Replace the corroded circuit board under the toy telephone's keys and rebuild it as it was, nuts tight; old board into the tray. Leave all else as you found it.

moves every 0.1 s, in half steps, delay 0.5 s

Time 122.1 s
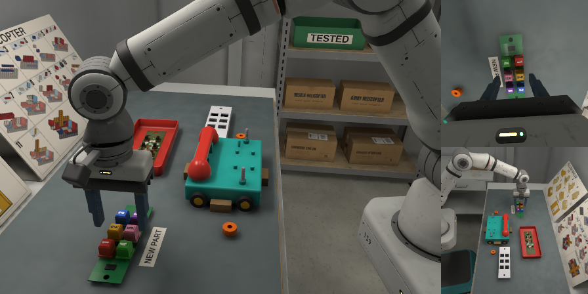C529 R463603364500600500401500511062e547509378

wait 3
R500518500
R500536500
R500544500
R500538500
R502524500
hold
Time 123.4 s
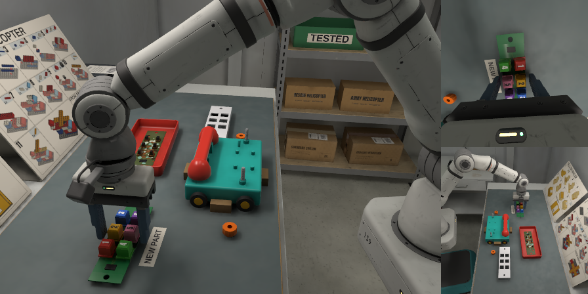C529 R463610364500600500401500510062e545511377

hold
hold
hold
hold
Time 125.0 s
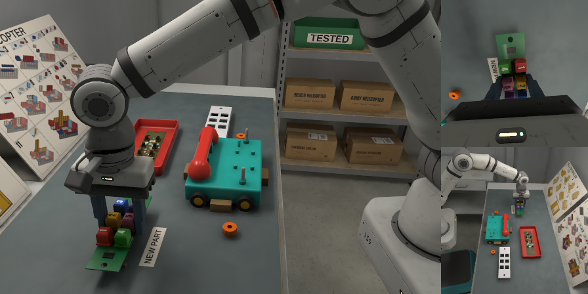C529 R463603364500600500401500511050e547509378

R587498583
R587498583500498498500
R588498585
R588498585500500500500
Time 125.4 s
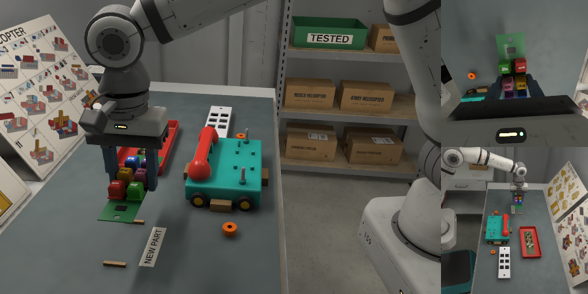C529 R471587371500600500401500511050e558501382

R588500585
R585502581
R577508573
R551522549
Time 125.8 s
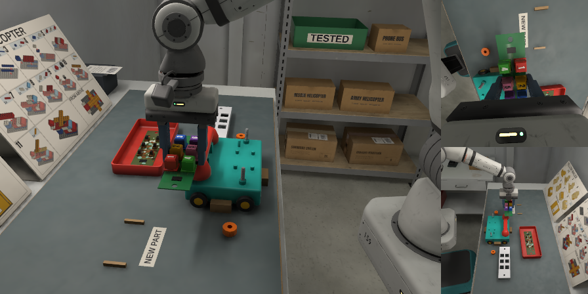C529 R489586389500600500401500510050e575493388

R524532525
R507524508
R500508502
hold
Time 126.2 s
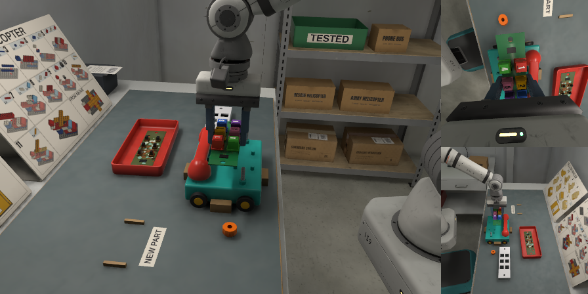C529 R510586408499600499401500510050e593488392

hold
hold
hold
R500504500
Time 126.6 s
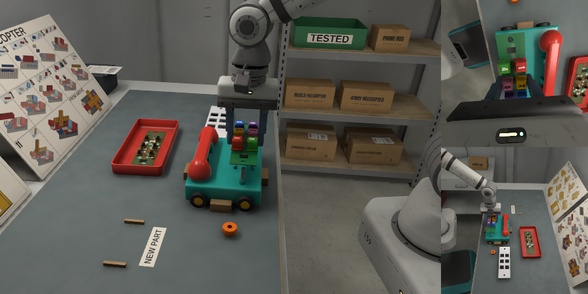C529 R515591413500600500400500510050e593488393

R500508498
R500516498
R500522500
R500524500
R500522500
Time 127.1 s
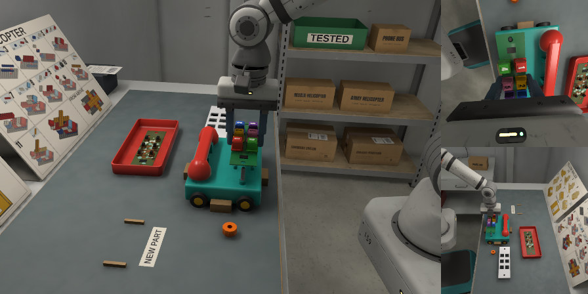C529 R515591413500600500401500510050e593488393

R502524500
R502524500
R500514500
hold
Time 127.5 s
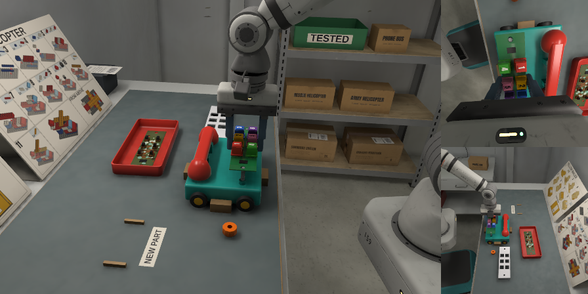C529 R515595413500600500401500510050e590488393

hold
R500500500500500500521
hold
hold
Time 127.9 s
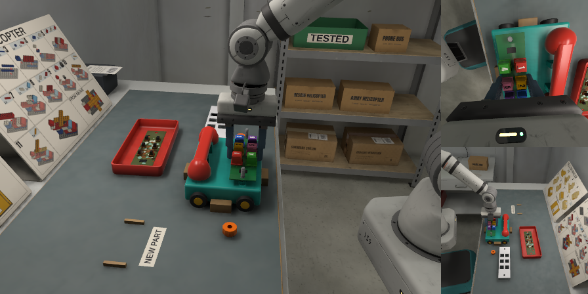C529 R515600413500600500401500510050e588489394

hold
hold
hold
hold
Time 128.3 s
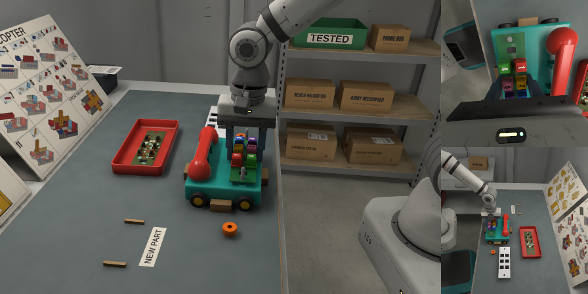C529 R515600413500600500401500510051e588489394

hold
R500486500
R500464500
R497442512
R490428537
R482440569
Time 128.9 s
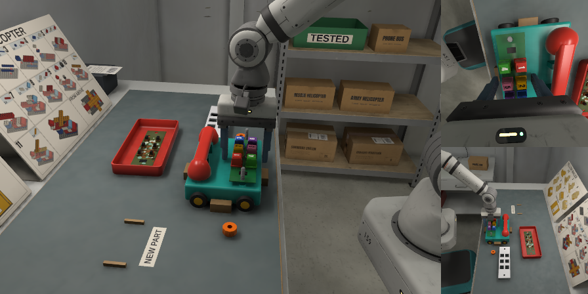C529 R515600413500600500401500510071e588489394

R476470598
R471494616
R470502624
R470502624
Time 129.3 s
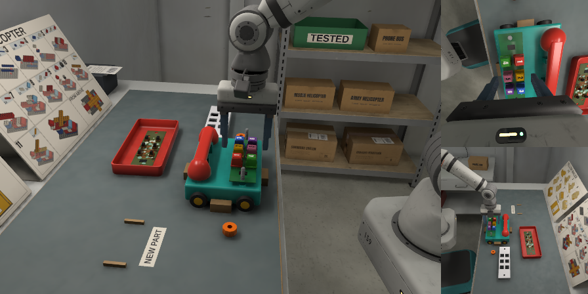C529 R515591415500600500401500510071e592488393

R470502624
R470508622
R472518620
R478544598
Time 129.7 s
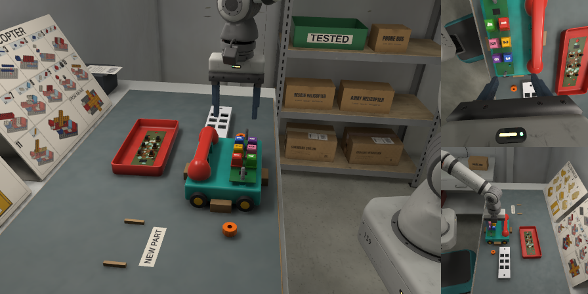C529 R509585436500600500401500510071e587489398

R486580563
R492590529
R497576508
R500546500
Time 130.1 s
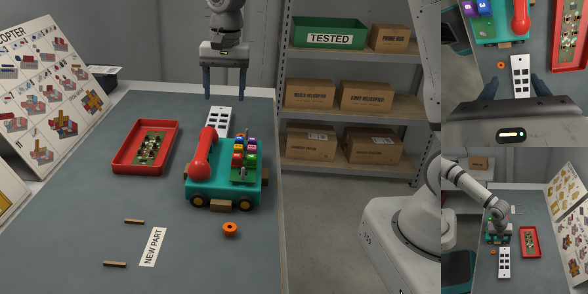C529 R503586462500600500401500510071e576495411

hold
hold
hold
R500500500
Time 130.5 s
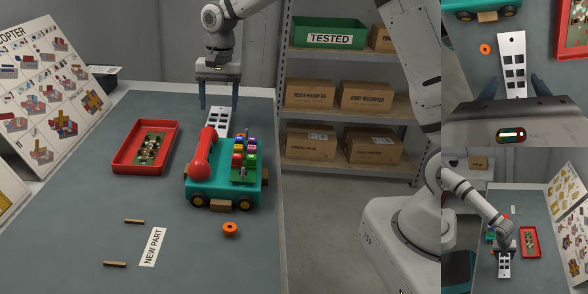C529 R500601474500600500401500510071e567503422

R500502500
R500512500
R500522500
R500528500
R500524500
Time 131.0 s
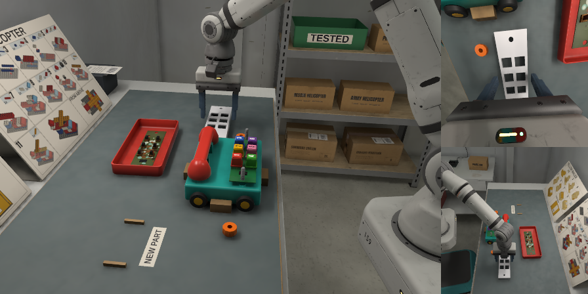C529 R501605474500600500401500510071e565504423

R500514500
hold
hold
hold
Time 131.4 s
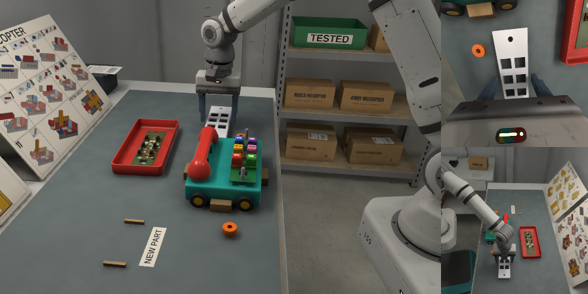C529 R501608474500600500401500510071e564505424

R500500500500500500484
hold
hold
hold
hold
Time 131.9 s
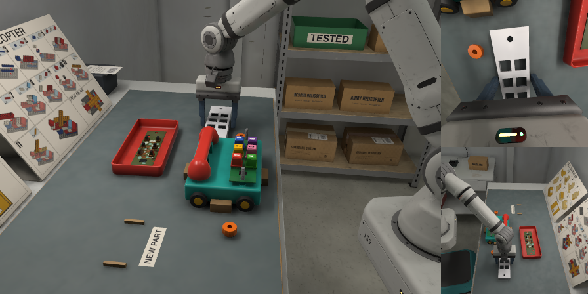C529 R500611474500600500401500510071e563506425

R500500500500500500493
R500488500500500500504
R500466500
R500438500
R500412500
R503402482
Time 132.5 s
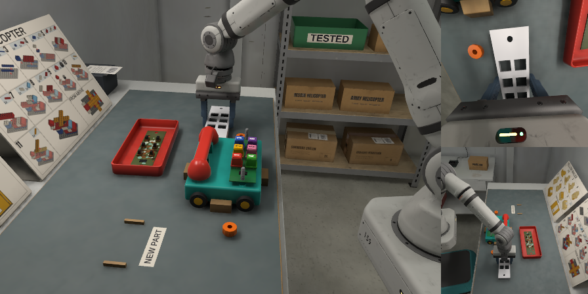C529 R500611474500600500401500510060e563506425

R511410451
R519436419
R525468396
R529490384
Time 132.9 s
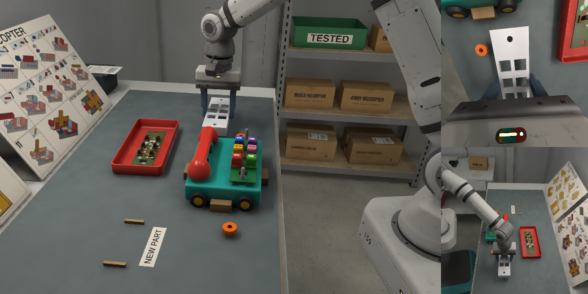C529 R500599474500600500401500510060e567502422

R530498380
R530500380
R528500382
R529500384
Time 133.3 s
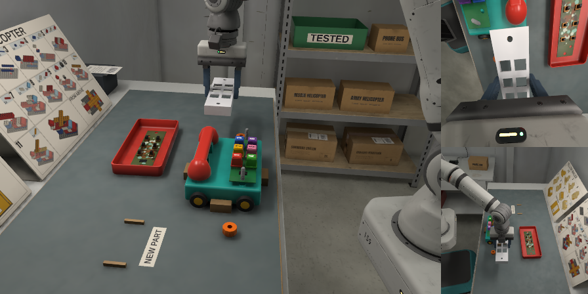C529 R504585458500600501401500510060e576495410

R529500384
R522512406
R512530443
R505542478
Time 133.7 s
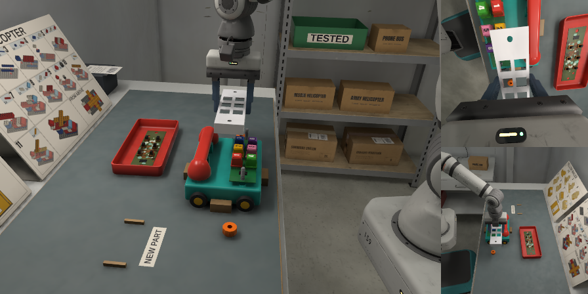C529 R510585436500600501401500510060e585490401

R502542494
R502528498
R500514500
hold
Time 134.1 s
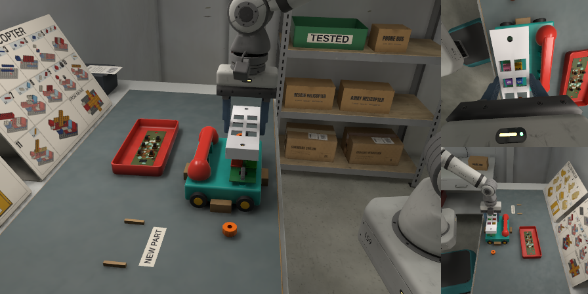C529 R515588414500600501400500510060e594488392

hold
hold
R500502500
R500506500
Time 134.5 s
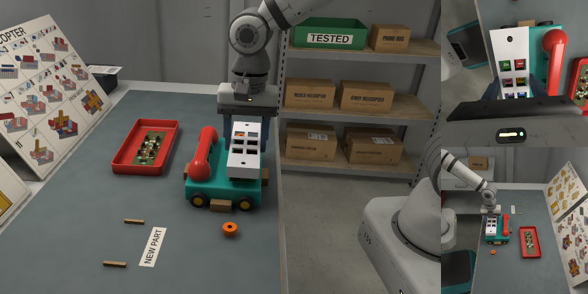C529 R515595413500600500401500510060e591488393

R500514500
R500518500
R502520500
R502520500
R500512500
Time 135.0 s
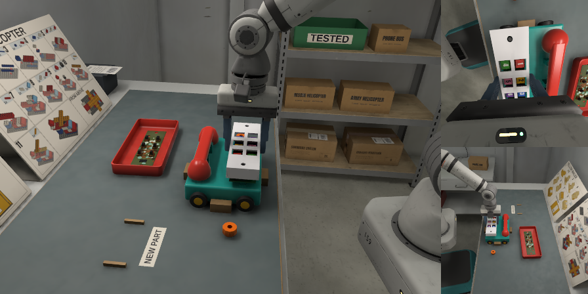C529 R515595413500600500401500510060e591488393

hold
hold
hold
R500502500500500500510
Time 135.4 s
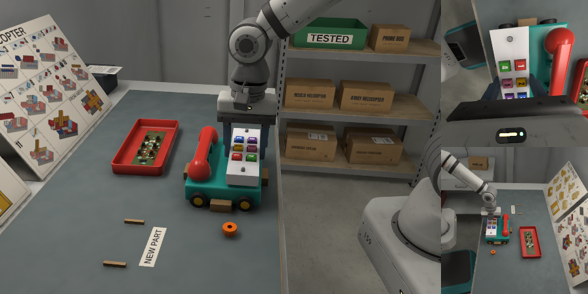C529 R515600413500600500401500510060e589489394

R500502500500500500506
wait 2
R500488500
R500468500
R500454500
